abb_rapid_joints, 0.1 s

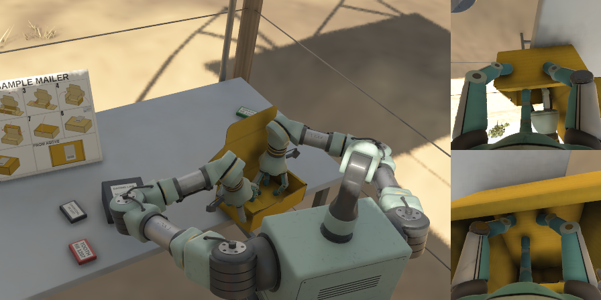R joints 77 27 -82 81 -136 108 36, 563 -149 18, 0 2 -100, -95 30 0, 42, tips 0 -27 147, 25 14 147, -27 15 148. L joints 69 26 -74 117 -145 96 105, 457 -9 68, 22 -39 -89, 69 71 -14, 58, tips 0 40 146, 30 -16 146, -32 -18 146. Torso joints 308. Base. Camera -679 631 1291, 71 -35 -62, -35 -93 12
T_ROB_R: MoveAbsJ [77.1,27.3,-82.3,80.9,-135.7,108.0,35.5], vmax, fine, tool0;
T_ROB_R: g_MoveTo 41.7;
T_ROB_R: Set_thumb [0.0,-26.9,146.7];
T_ROB_R: Set_index [25.3,13.5,146.9];
T_ROB_R: Set_middle [-27.1,15.0,147.6];
T_ROB_L: MoveAbsJ [69.4,26.0,-74.3,117.4,-144.7,95.8,105.1], vmax, fine, tool0;
T_ROB_L: g_MoveTo 58.4;
T_ROB_L: Set_thumb [0.0,40.4,146.5];
T_ROB_L: Set_index [30.3,-16.2,145.7];
T_ROB_L: Set_middle [-31.8,-18.4,146.2];
Set_torso [308.0];
Set_base [0.0,0.0,0.0];

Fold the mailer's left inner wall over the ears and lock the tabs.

T_ROB_R: MoveAbsJ [74.6,27.3,-82.9,80.8,-137.1,106.1,36.7], vmax, fine, tool0;
T_ROB_R: g_MoveTo 60.5;
T_ROB_R: Set_thumb [0.0,-26.8,146.9];
T_ROB_R: Set_index [40.4,24.6,152.0];
T_ROB_R: Set_middle [-35.0,20.0,150.7];
T_ROB_L: MoveAbsJ [79.1,15.0,-85.5,108.8,-147.8,110.1,107.3], vmax, fine, tool0;
T_ROB_L: g_MoveTo 40.2;
T_ROB_L: Set_thumb [0.0,36.5,145.9];
T_ROB_L: Set_index [25.4,-15.1,144.8];
T_ROB_L: Set_middle [-28.6,-16.2,145.7];
Set_torso [307.2];
Set_base [-0.1,-0.1,0.0];
